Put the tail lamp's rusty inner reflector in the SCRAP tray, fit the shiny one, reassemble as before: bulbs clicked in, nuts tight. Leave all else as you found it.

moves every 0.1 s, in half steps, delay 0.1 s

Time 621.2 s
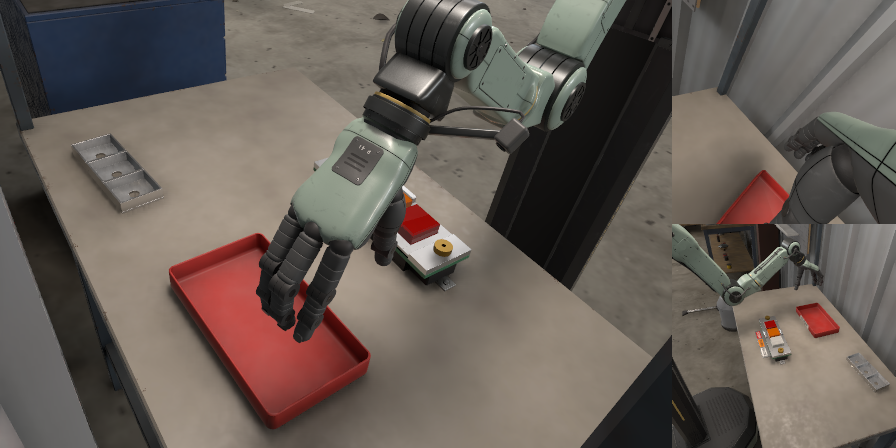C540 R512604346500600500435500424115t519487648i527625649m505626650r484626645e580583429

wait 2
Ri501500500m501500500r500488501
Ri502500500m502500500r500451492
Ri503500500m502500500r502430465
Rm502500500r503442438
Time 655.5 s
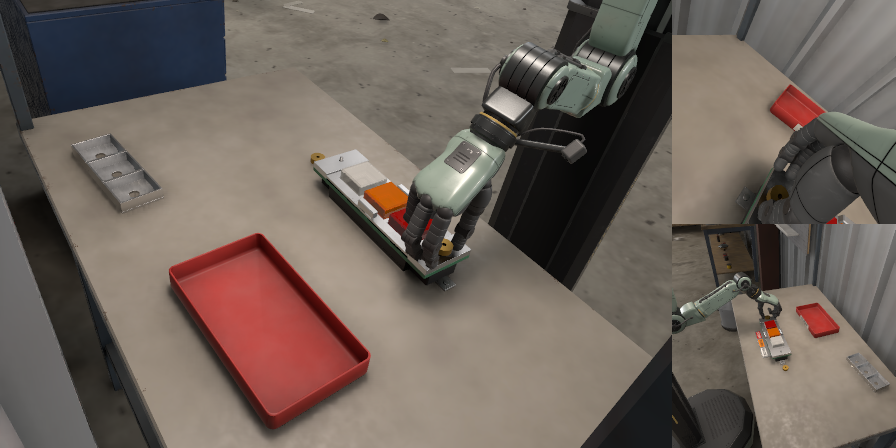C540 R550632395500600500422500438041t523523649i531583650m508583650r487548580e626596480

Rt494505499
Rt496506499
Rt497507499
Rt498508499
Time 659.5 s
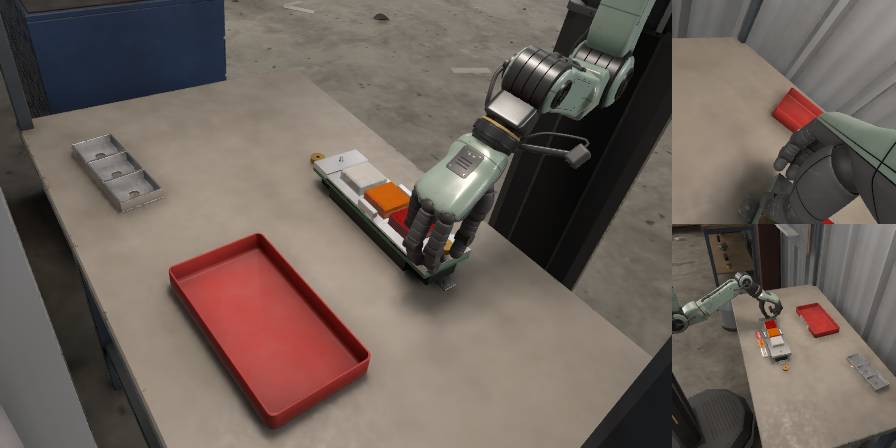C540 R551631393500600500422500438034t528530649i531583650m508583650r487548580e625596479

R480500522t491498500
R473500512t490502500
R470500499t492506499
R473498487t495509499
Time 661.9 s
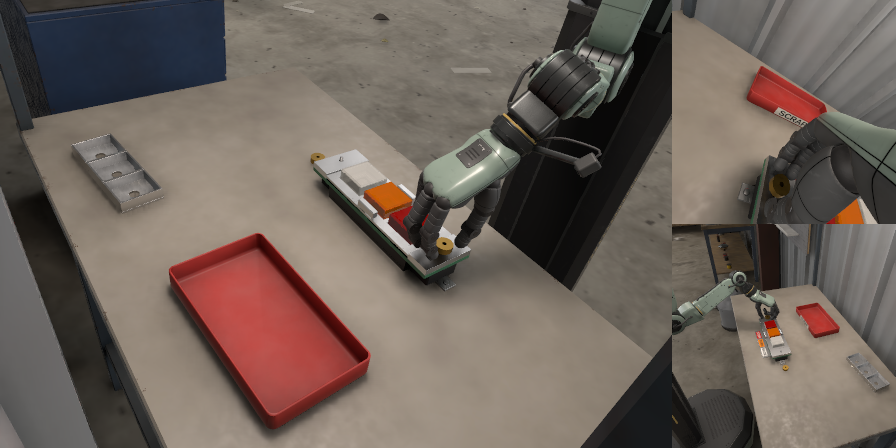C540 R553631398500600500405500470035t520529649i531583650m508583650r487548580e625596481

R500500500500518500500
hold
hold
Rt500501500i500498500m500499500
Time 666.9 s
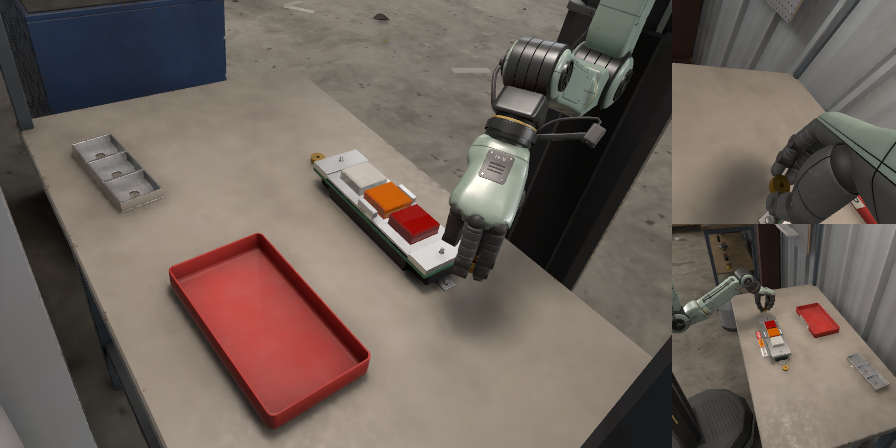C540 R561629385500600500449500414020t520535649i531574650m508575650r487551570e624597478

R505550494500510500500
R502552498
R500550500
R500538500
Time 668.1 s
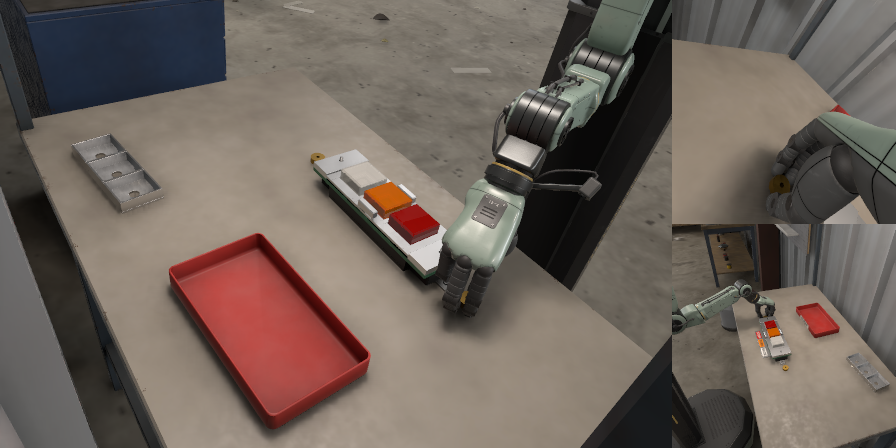C540 R562644383500600500442500418021t520534649i531574651m508575650r487550570e625596480

Rt500499500i500502500m500502500
Rm500502500
Rt500495500i500506500m500505500
Rt500492500i500511500m500506500r500499504
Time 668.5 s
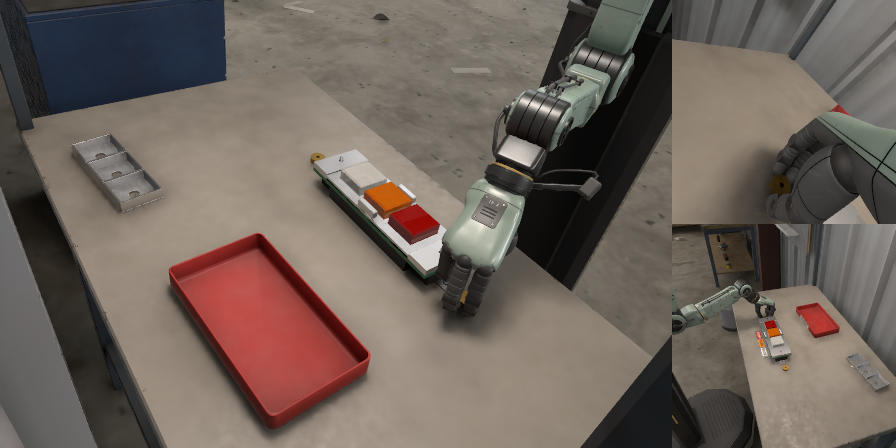C540 R562644384500600500442500418026t520533649i531577650m508579650r487550570e625596480

Rt500491500i499511499r500499506
Rr500499507
Ri500501500
Rt500501500i500500501r500500503
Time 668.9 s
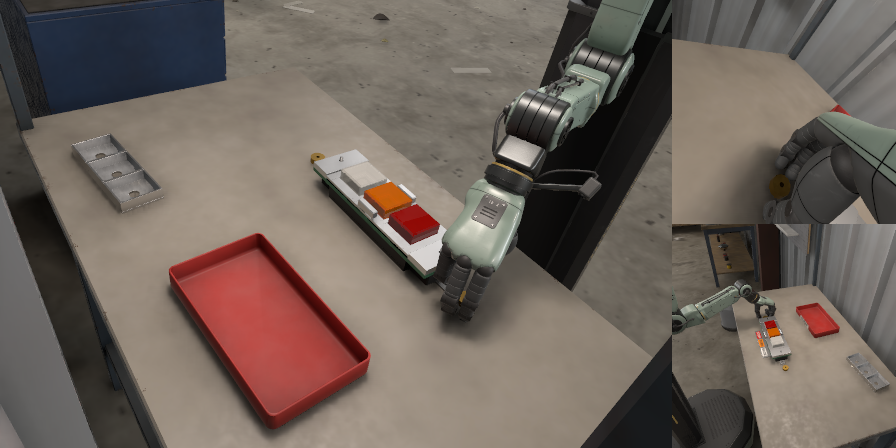C540 R562644384500600500442500418041t520525649i530587650m508583650r487549578e625596480

Rt500503500i500496500r500500502
Rt500505500i500499500m500499500r500500501
Rt500507499i500498499m500498499r500500497
hold
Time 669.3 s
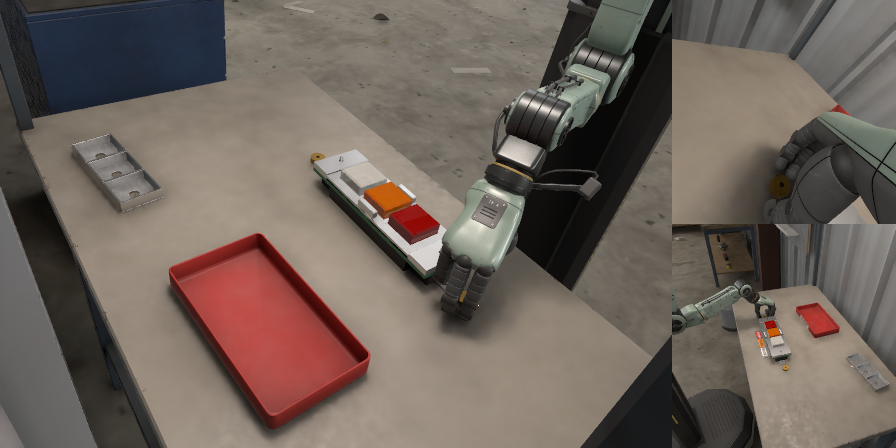C540 R562644384500600500443500418035t520529649i531585650m508582650r487549579e625596480

Rt499500500i500498500m500501500r500500501
hold
Rt500497501
hold
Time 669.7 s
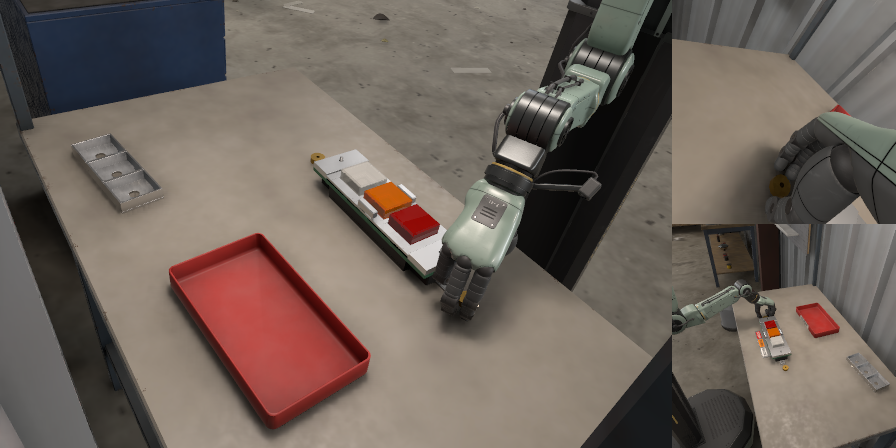C540 R562644383500600500442500418034t520530649i531583650m508583650r487549580e625596480

Rt500497500
R500494500t500494500i500504500m500504500
R500480500t500490500i500507500m500507500
R500462500t500490500i500510500m500510500
R500446500t500490500i500510500m500511500
R498436504500502500500t500491500i500511500m500511500
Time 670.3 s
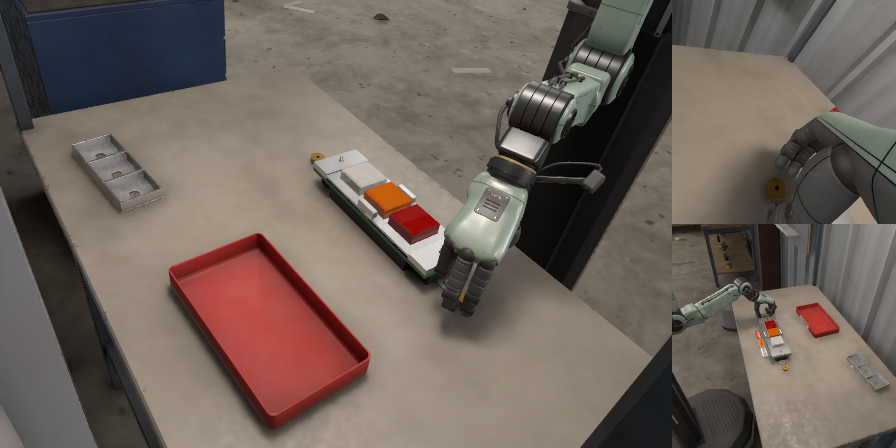C540 R562638384500600500442500418053t519519649i531592650m508592650r487549580e625596480

R493432509t500490500i500511500m500511500
R479446528502508500500t500489500i500511500m500511500
R458472558502516500500t500489500i500511500m500511500
R444492581500520500500t500489500i500510500m500511500
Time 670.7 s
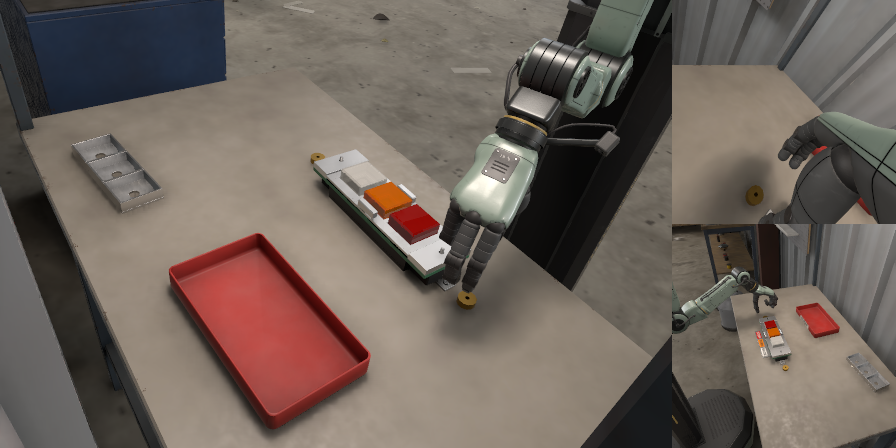C540 R559625388500600500439500421080t519507649i531606650m508606650r487549580e625596479

R440500589500520500500t500489500i500510500m500510500
R442500589502520500500t500492500i500508500m500508500
R440502589502522500500
R440502585502522500500t500498500
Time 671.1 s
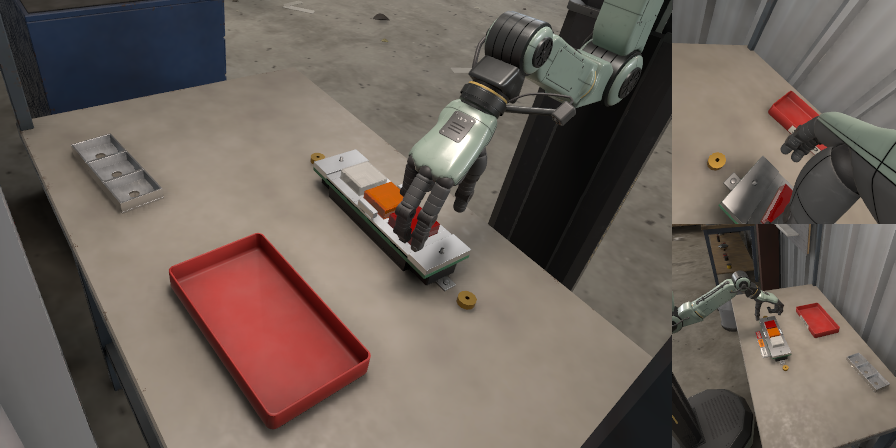C540 R546625407500600499427500431105t519494649i531619650m508618650r487549580e630596480

R445500579502520500500
R456502564502516502500
R470506541502510502500
R484508521502506502500
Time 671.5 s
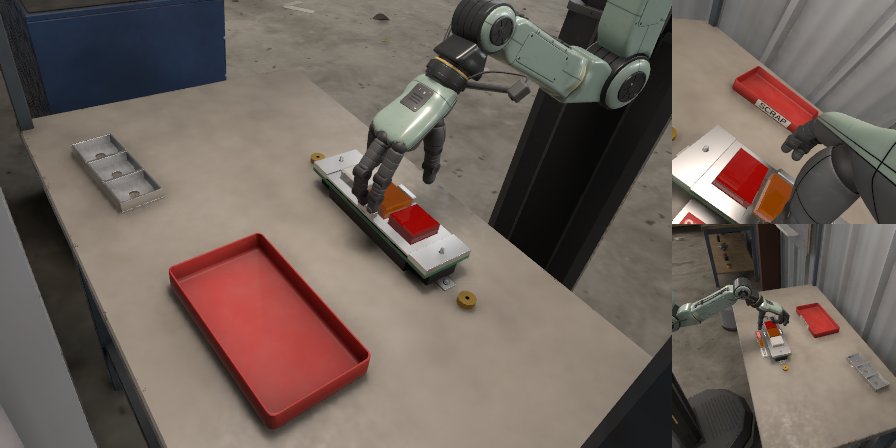C540 R535625423500600499419500442107t519493649i531619650m508619650r487549580e631596478

hold
hold
hold
R500508500
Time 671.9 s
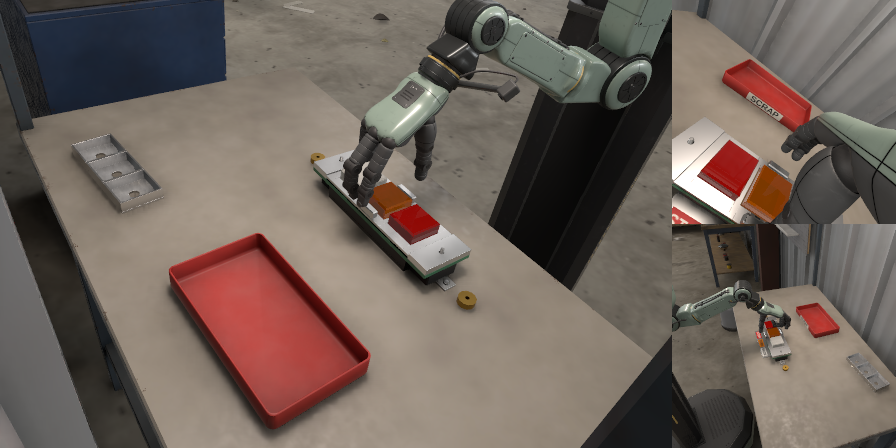C540 R534626424500600500418500443107t519493649i531619650m508619650r487549580e631596478

R500516500
R500526500500498500500
R500532500
R500528500
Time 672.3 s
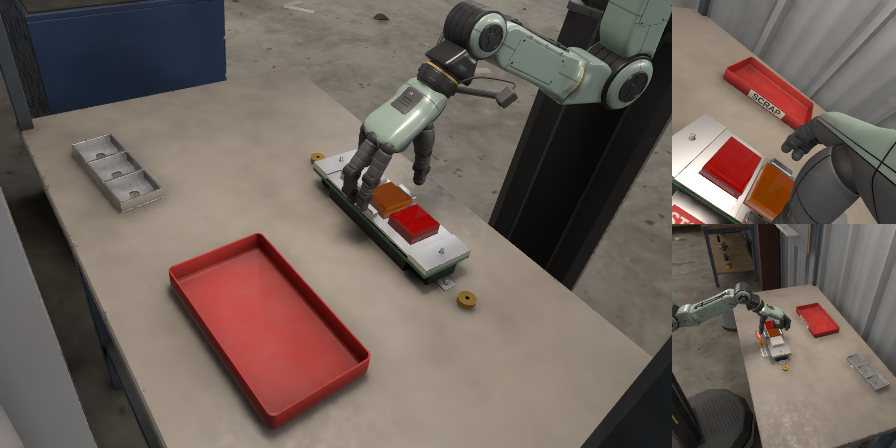C540 R534630424500600500418500443107t519493649i531619650m508619650r487549580e632596478

R500520500
hold
hold
R500500500
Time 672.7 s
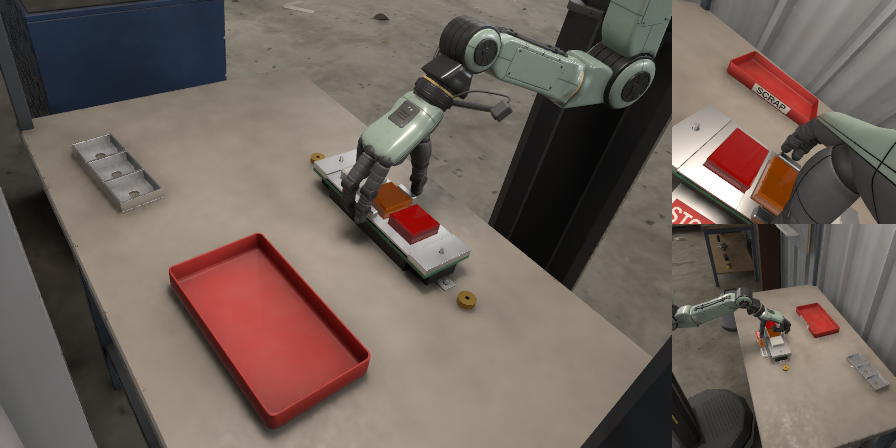C540 R534634424500600500418500443107t519493649i531619650m508619650r487549580e633596478

hold
Rt500502500i500498500m500499500
Rt500505500i500495500m500495500
Rt500508500i500492500m500492500
Rt500510500i500491500m500490500
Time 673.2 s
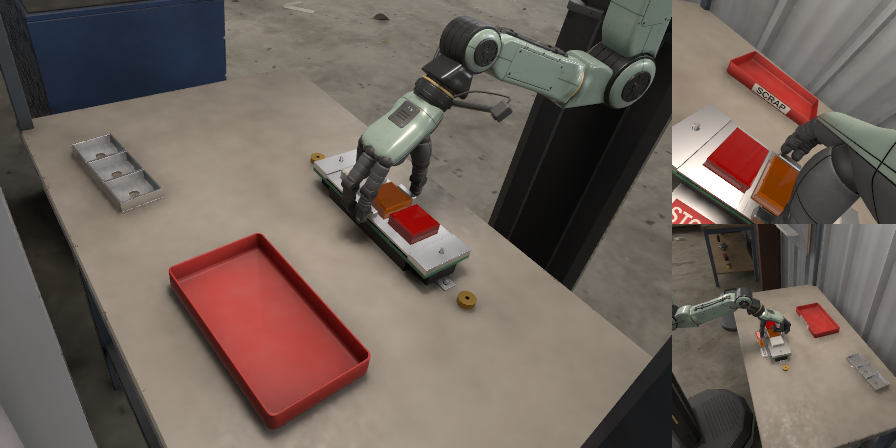C540 R534634424500600500418500443097t519498649i531614650m508614650r487549580e633596478

Rt500510500i500490500m500489500
Rt500499500i500490500m500490500
Rt500506501i500498501m500498500r500500499
Rt501516501i500497501m500497500r500500496
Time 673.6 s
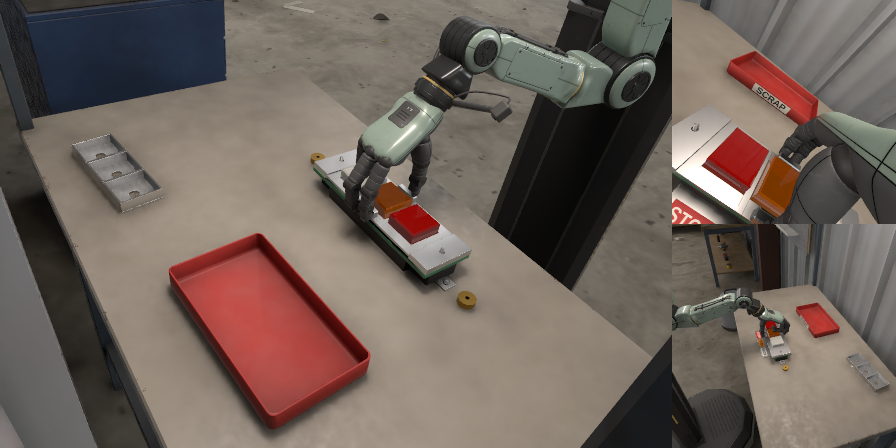C540 R533634424500600500418500443089t519499649i531607650m508607650r487549579e633596478

R502498500t501524500i499495500m500495499
R500492500t501521500i499492500m500493499r500500496
R498482500i499490500m500490499r500500497
R498476500i499489500r500500497
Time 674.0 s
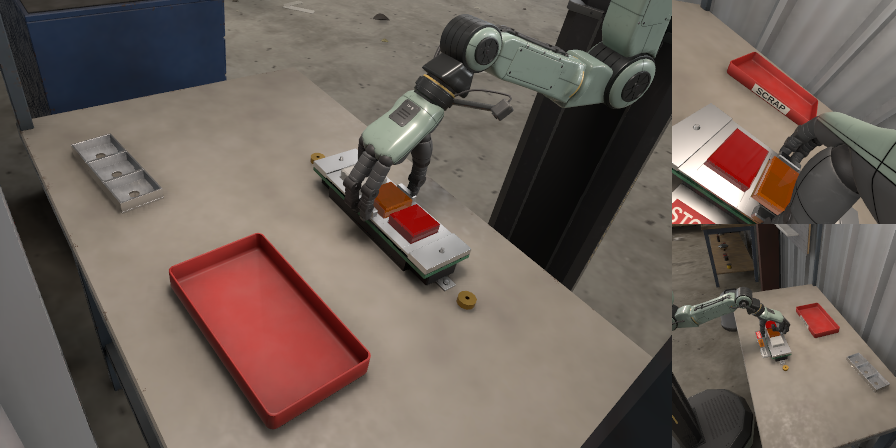C540 R534632424500600500418500442087t520504649i531609650m508609650r487549574e632596478

R500474500r500501497
R500470500r500501497
R494468501
R473470514r500501497
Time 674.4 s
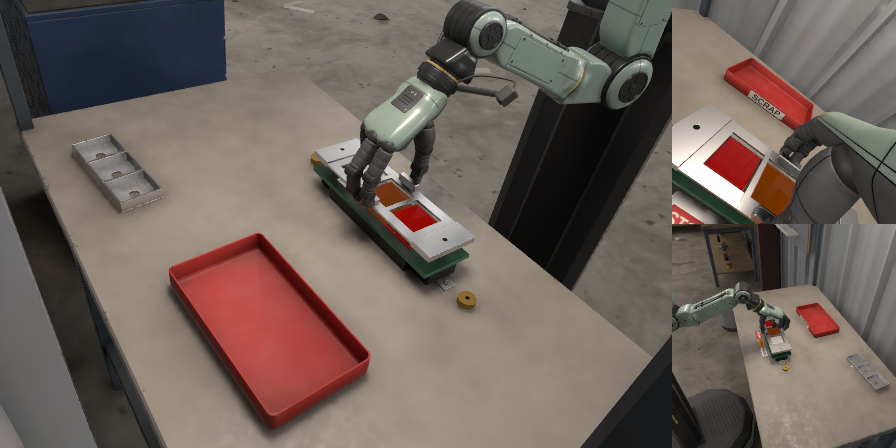C540 R533627425500600500418500443087t520503649i531609650m508609650r487550571e631596478

R449474527
R428486540
R413496546r500501498
R409498550
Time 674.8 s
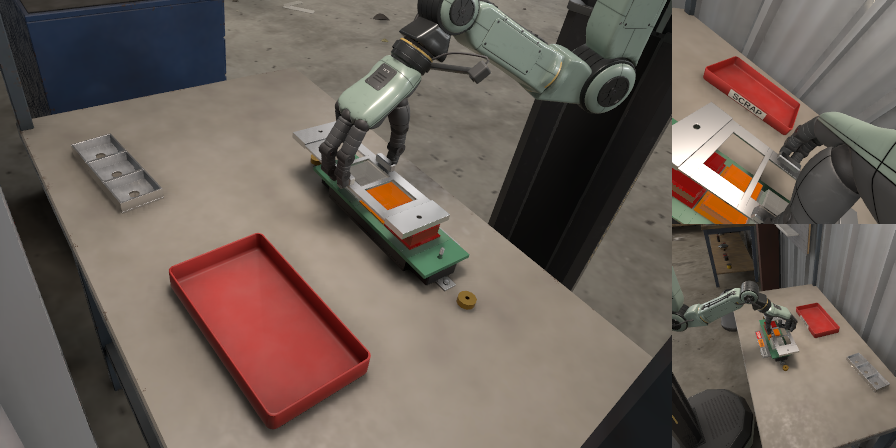C540 R521623431500600500418500442087t520503649i531609650m508609650r487551568e622597474

R409498550
R411498548
R411498550
R411498550
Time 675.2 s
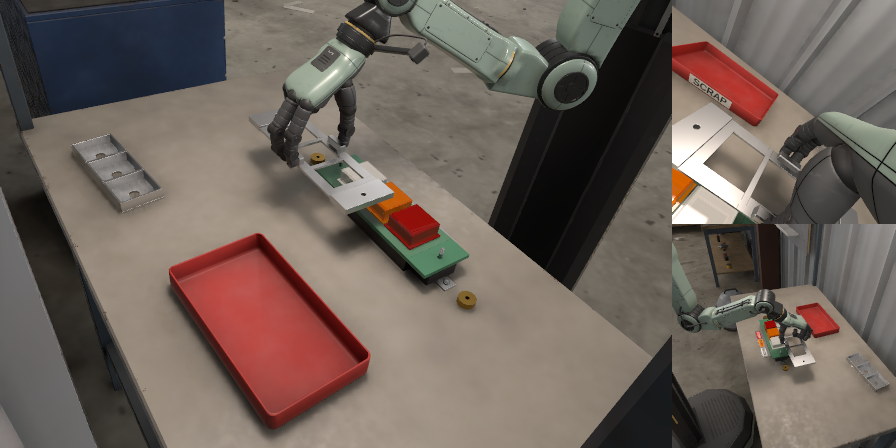C540 R501623442500600500418500442087t520503649i531609650m508609650r487551567e605596471

R409498548
R411500548
R415504546
R430520538
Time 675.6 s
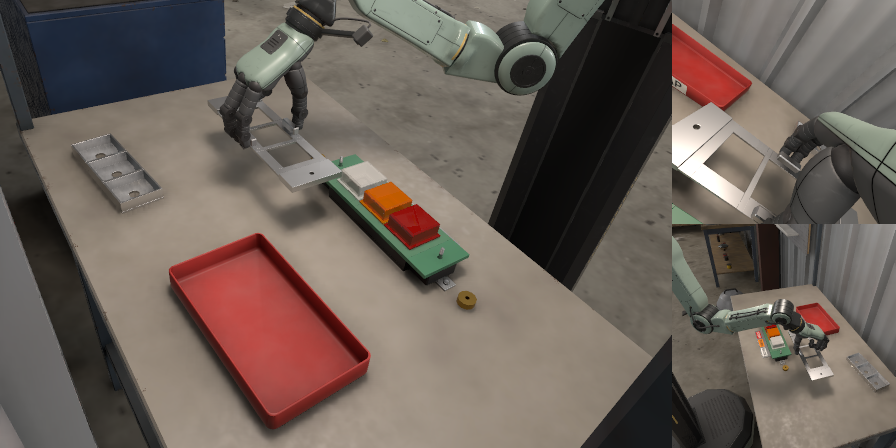C540 R481623452501600500418500442087t520503649i531609650m508609650r487551567e587591473

R449540527
R472556516
R491562505
R502560498
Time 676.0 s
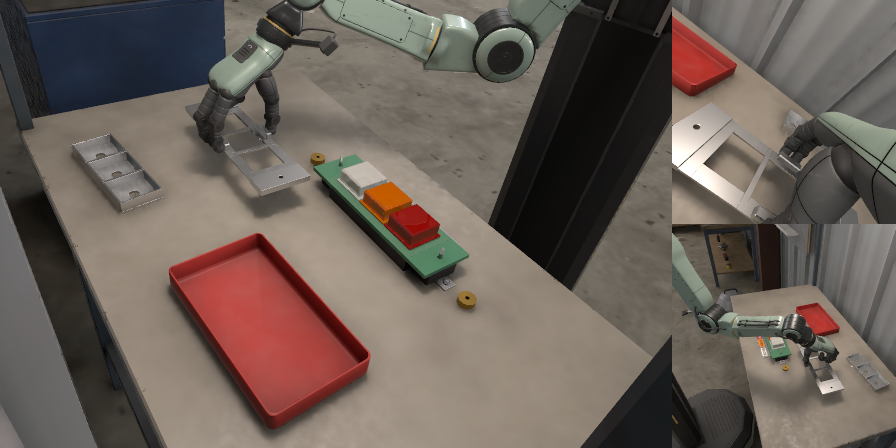C540 R471635458500600500418500442087t520503649i531609650m508609650r487551567e578588475

R504552496
R502536498
R502520498
R502508498
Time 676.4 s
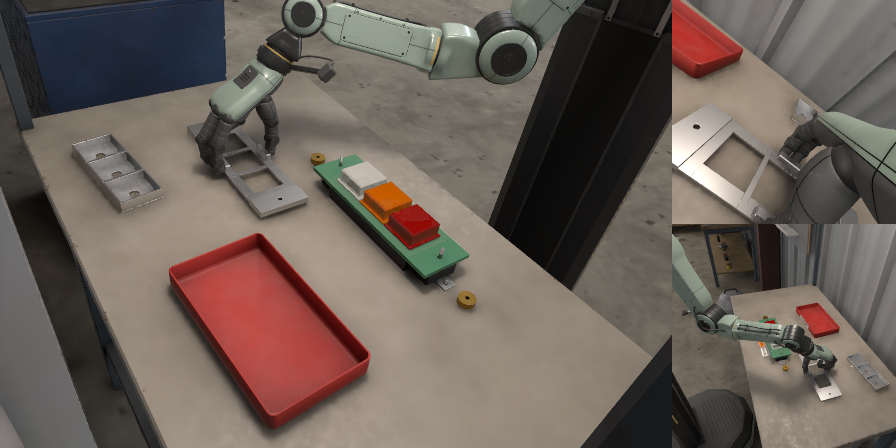C540 R471643458500600500418500443087t520503649i531609650m508609650r487551567e579588475

hold
R500498500
hold
R500500500t500515501i500493501m500493500
Rt500505500i500498500m500498500
Rt500499500i500501500m500501500
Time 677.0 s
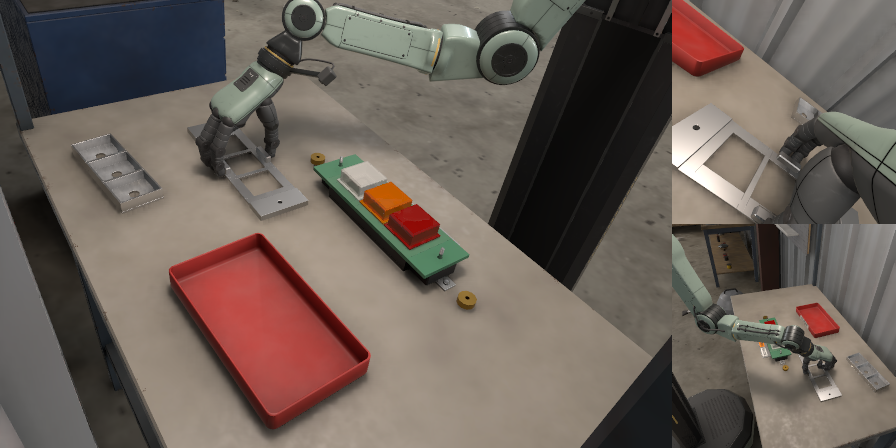C540 R471644457500600500418500443087t519503649i531609650m508609650r487551567e579588475

hold
Ri500501500m500501500
Rt500499500i500501500m500501500
Rt500498500i500503500m500503500
Rt500493500i500507500m500506500r500499504
Rt500493500i500508500m500508500r500498506
Ri500505500r500499507
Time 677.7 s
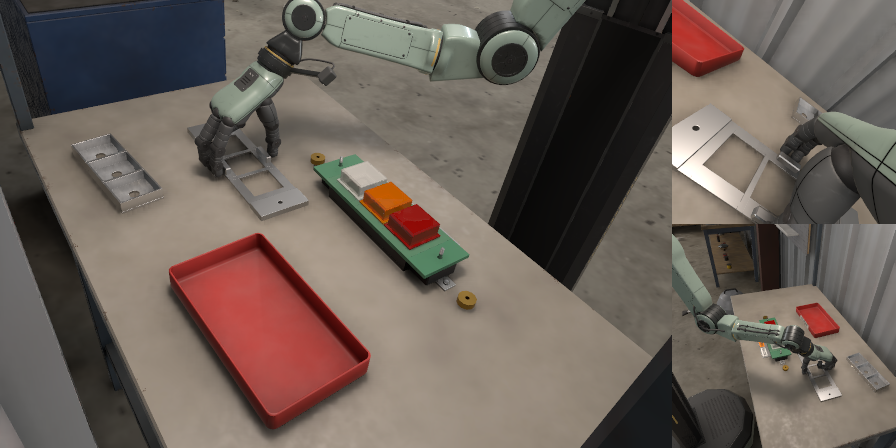C540 R471643457500600500418500443101t519496649i531616650m509615650r487551569e579588475

Rr500499507
Rr500499506
R500498500r500499504
R500488500r500499502
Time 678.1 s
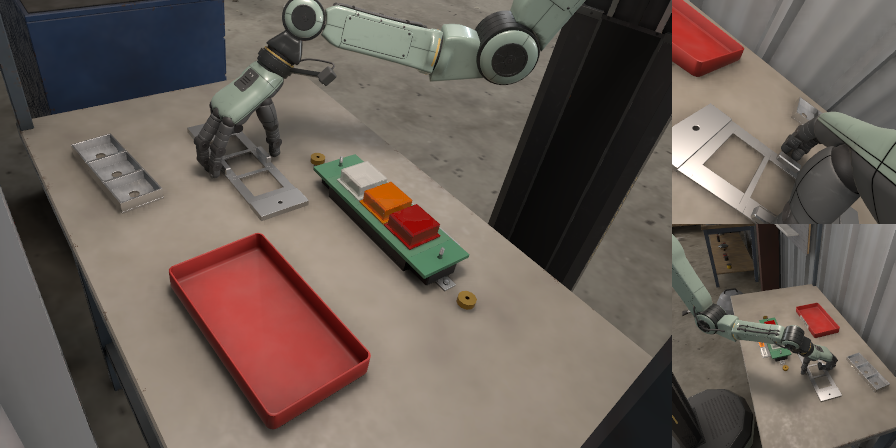C540 R471643457500600500418500443107t519493649i531619650m509619650r487549578e579588475

R500474500r500500501
R500456500r500500501
R502442500
R506434497
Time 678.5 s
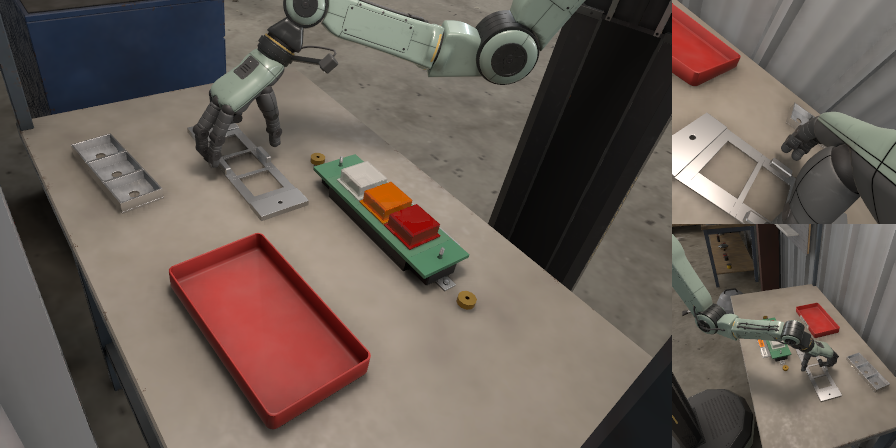C540 R471634457499600500418499443107t519493649i531619650m509620650r487548580e579588475

R517438490
R547460474
R576484461500500498500
R591496452
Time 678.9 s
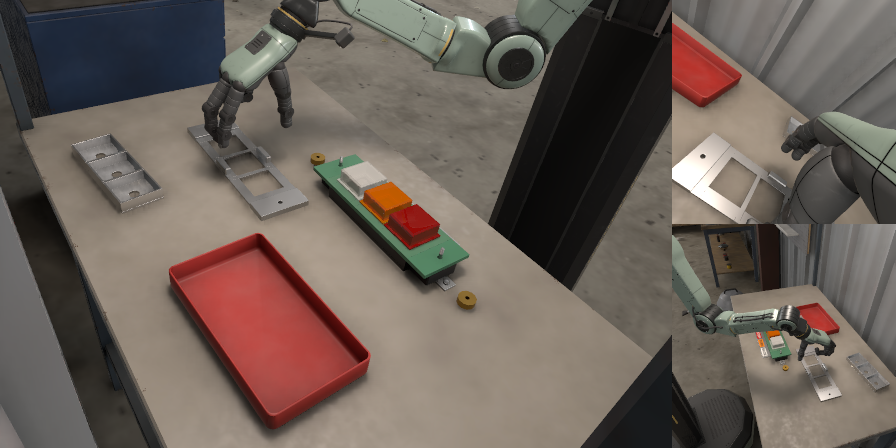C540 R481625452499600500418500443107t519493649i531619650m509620650r487548580e586591473

R593500448
R591502448
R591502450
R593502450
